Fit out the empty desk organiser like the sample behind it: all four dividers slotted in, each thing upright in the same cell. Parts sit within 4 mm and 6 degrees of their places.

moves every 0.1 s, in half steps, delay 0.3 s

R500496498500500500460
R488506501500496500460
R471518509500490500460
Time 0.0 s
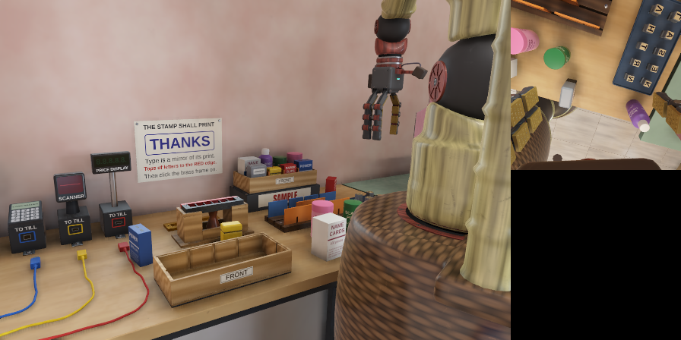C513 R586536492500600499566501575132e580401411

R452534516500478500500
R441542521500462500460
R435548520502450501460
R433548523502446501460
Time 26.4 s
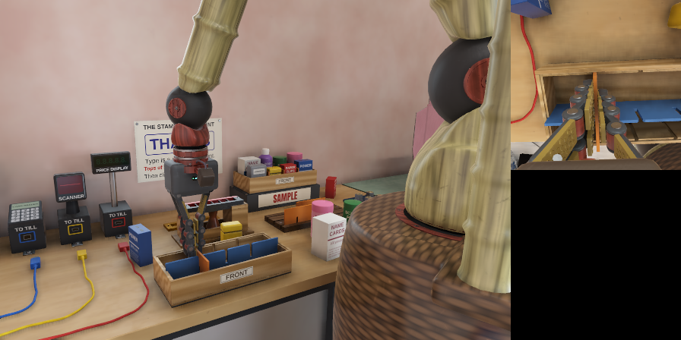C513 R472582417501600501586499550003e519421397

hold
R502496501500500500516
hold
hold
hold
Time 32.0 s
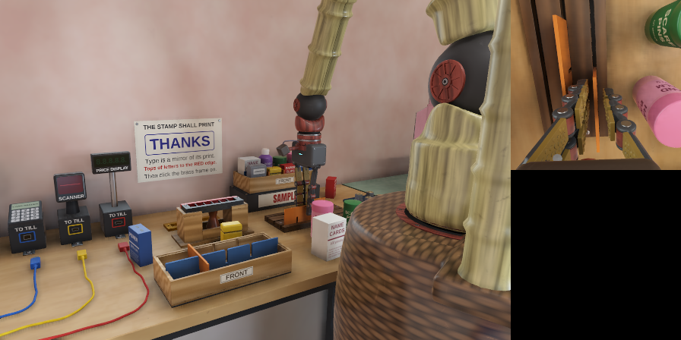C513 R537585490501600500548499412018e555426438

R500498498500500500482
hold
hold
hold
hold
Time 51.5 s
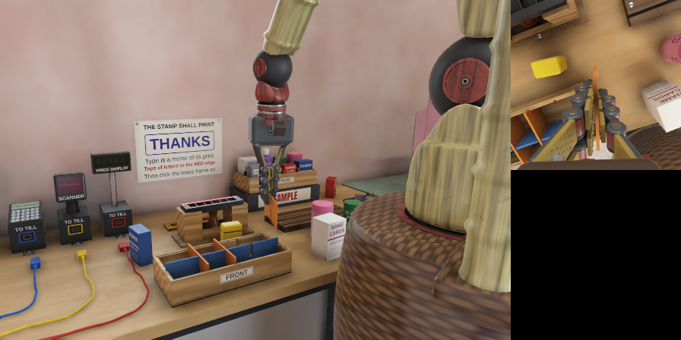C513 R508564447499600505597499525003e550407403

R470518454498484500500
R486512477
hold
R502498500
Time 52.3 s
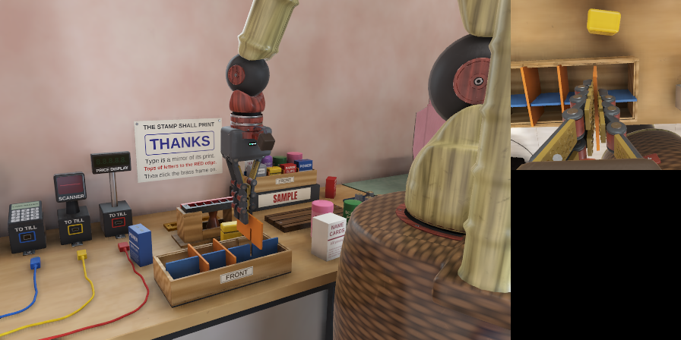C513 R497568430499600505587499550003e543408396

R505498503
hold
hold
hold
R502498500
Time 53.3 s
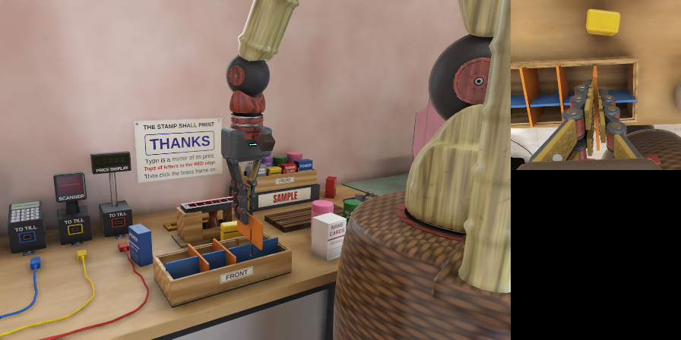C513 R497568430498600505587499550003e542409396

R502508500
R502508500
R502506500
R502504500
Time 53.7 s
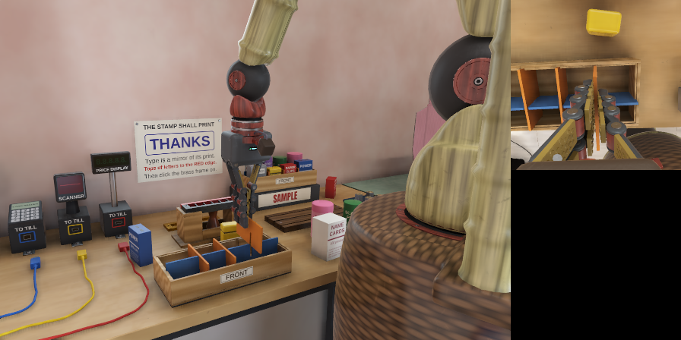C513 R497570431498600505587499550003e541410397

R504506499
R504504499
R504502499
R504502499
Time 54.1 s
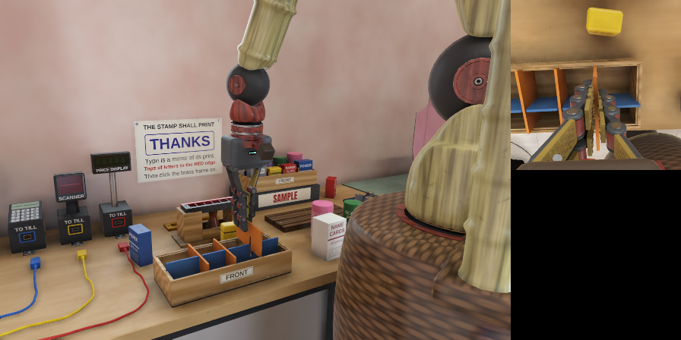C513 R497572430498600505587499550003e540411398

R502504500
R502504501
R502504501
R502506501
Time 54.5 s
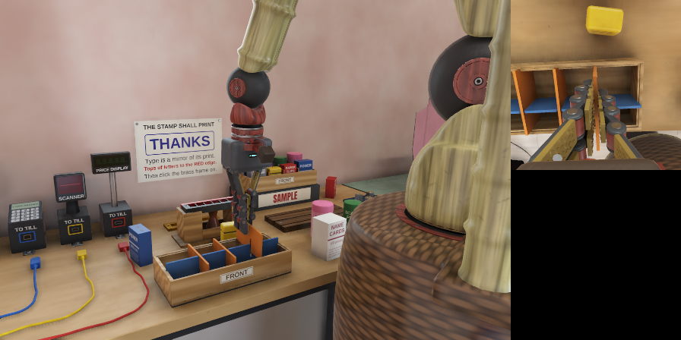C513 R497573430498600505587499550003e539412399

R502508501498500499500
R501510504495500497500
R501510504495500497500
R501510504495500497500
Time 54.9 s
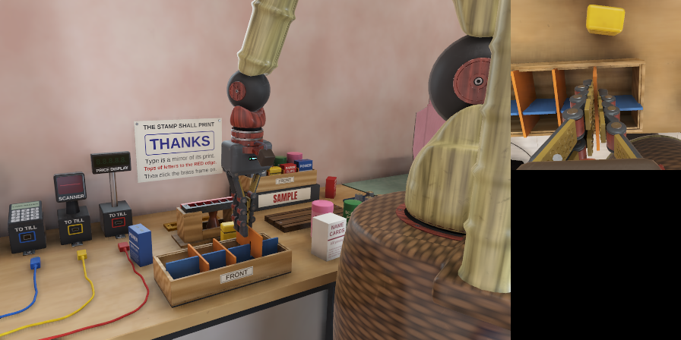C513 R497575430498600505587499550003e538412400

R502508501
R502510501498502499500
R502510501498500499500
R502510501498500499500
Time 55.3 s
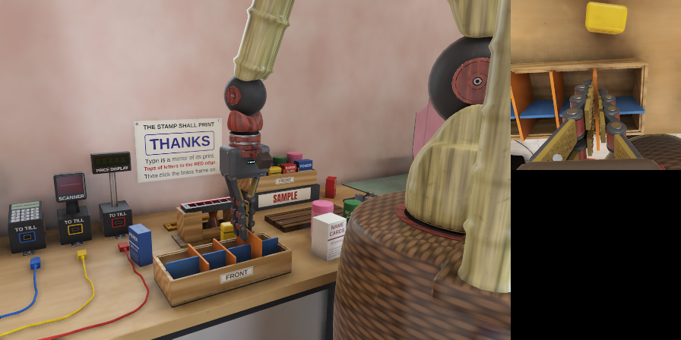C513 R496577431500600501586499550003e535414402

R502510501
R502510501
R502508501
R502508501
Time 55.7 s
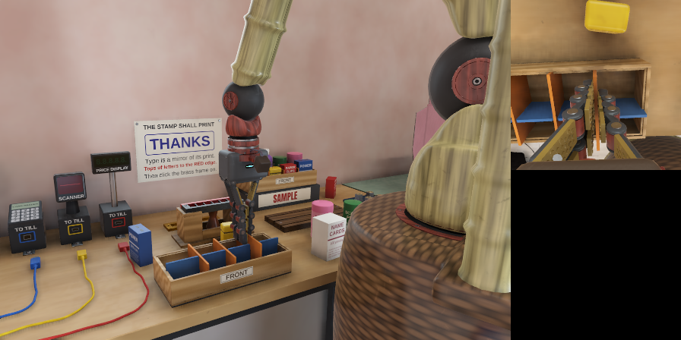C513 R496580431501600499586499550003e533416404

R502508501
R502508501
R502506501
hold
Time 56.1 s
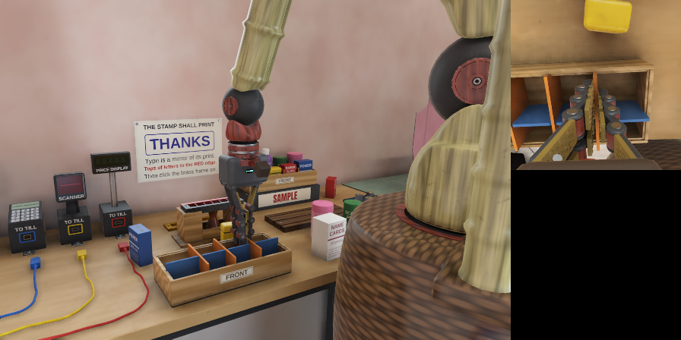C513 R496582431501600499587499550003e532418406

hold
R502500500500500500540
R502500500500500500540
R504500501502500500540
R504500499502500500540
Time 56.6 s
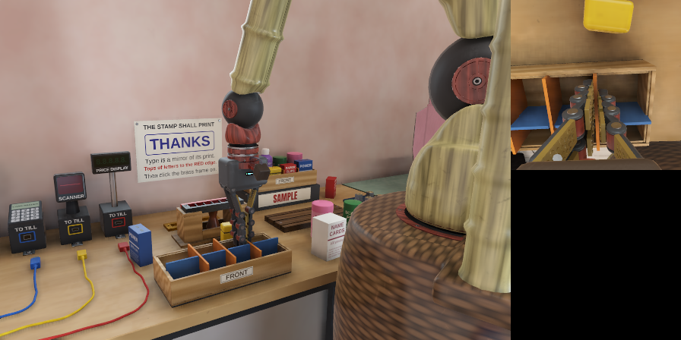C513 R496583431501600499587499550003e531419406

R502498500500500502540
R502496500500500502540
R504496501500500500540
R502496500500500500532
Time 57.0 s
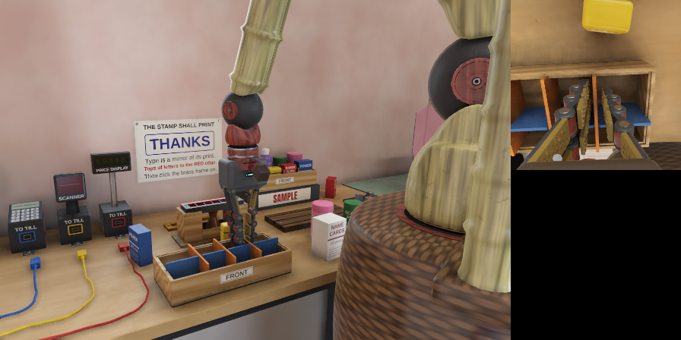C513 R496584431502600500587499550019e531419406

R502498500
hold
hold
hold
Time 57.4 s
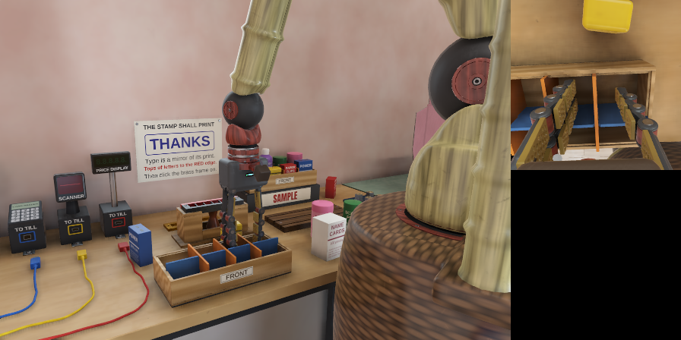C513 R496584431501600500587499550055e531419406

R502490501
R502468501
R500448508500502500500
R489438531500504500500
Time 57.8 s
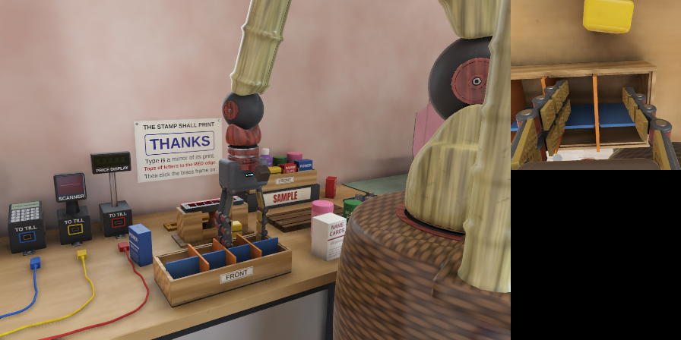C513 R496584431501600500587499550069e531419406

R476444562500508500500
R464464587500510502500
R464488589500510500500
R471500573502508500500
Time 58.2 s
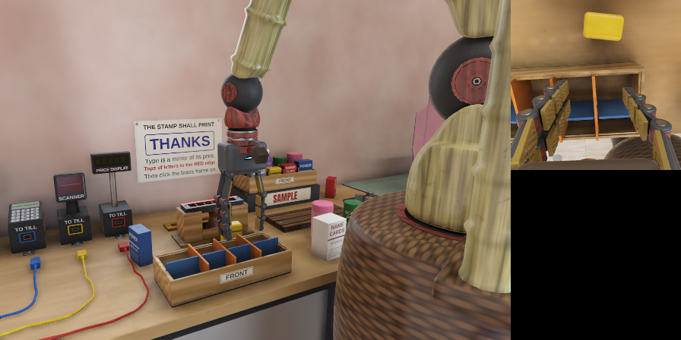C513 R495574435501600500587499549069e535414404

R481500548502506501500
R493496522
hold
hold
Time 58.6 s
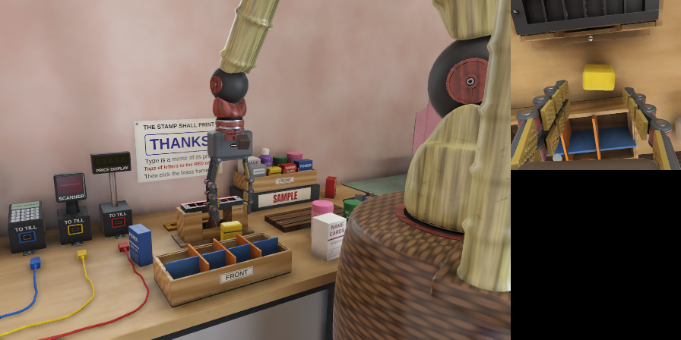C513 R487572451501600500590499543069e533416411

hold
R506516501500506500494
R509534502500512500500
R511540502500512500500
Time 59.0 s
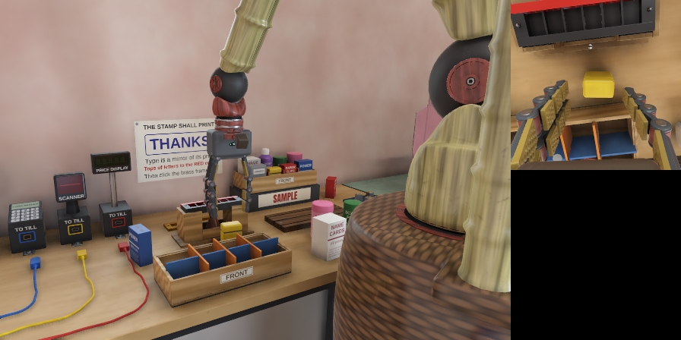C513 R487572453500600500591500542069e533417412

R504530501
R504516499
hold
hold
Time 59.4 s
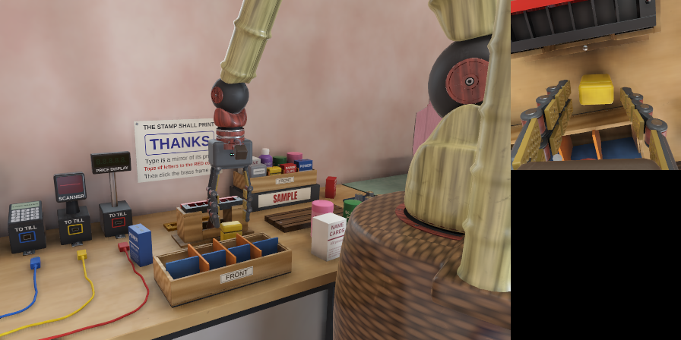C513 R488578453500600500593500536063e531420414

hold
hold
hold
hold
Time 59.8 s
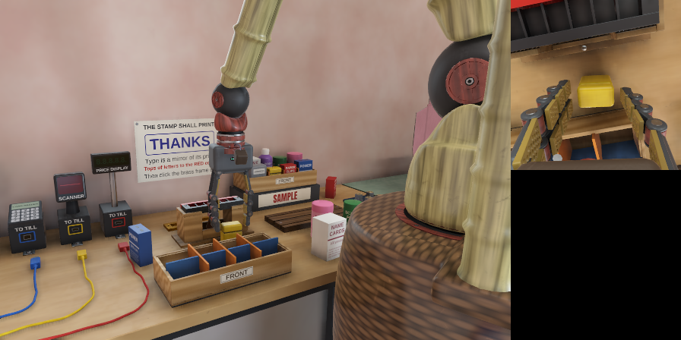C513 R488580453500600500593500536063e530421415

R502496500500500500481
hold
hold
hold
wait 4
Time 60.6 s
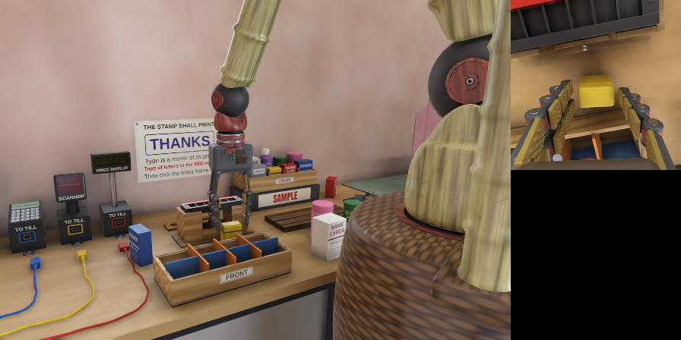C513 R488580453500600500593500536054e530421415

R504488499500500500496
R504470499
R501444496500498500500
R502420489500496500500
R501410471500492500500
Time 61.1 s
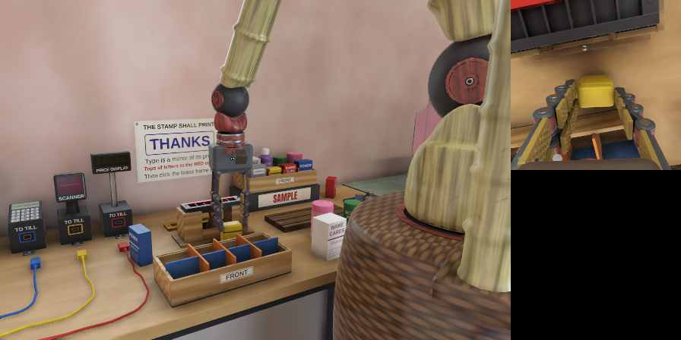C513 R488580453500600500593500536046e530421415

R498414451498492500500
R496436427498492499500
R494464409498492499500
R493488397500490500500
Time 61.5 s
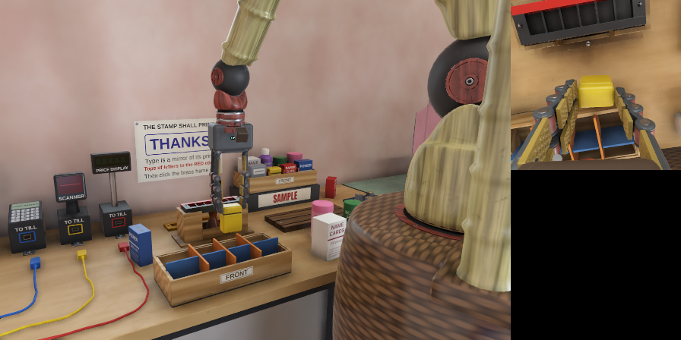C513 R488566451500600501592500539046e537413408

R492500393500490500500
R493502395498490500500
R496508398496492501500
R496514417496494501500
